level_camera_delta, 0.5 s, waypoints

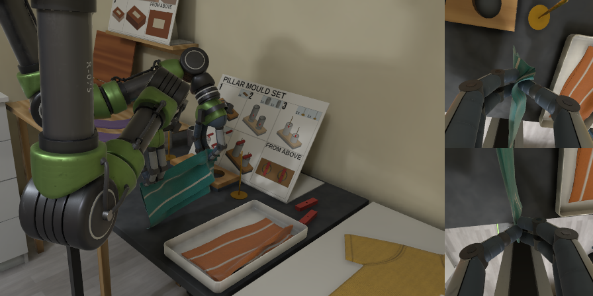R -149 452 883, 0 100 1, 69 0 -73, 0, tips 0 -4 142, 12 7 144, -12 8 144. L -13 451 1030, -1 100 1, 73 1 -68, 0, tips 0 7 143, 12 -8 145, -12 -8 145. Base. Camera 1394, 2 39 92, 100 -5 0

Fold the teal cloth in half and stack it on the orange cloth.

R524488479t500507497i500493497m500494497 L527488475501499501501t500491495i500509496m500509496 B500499500
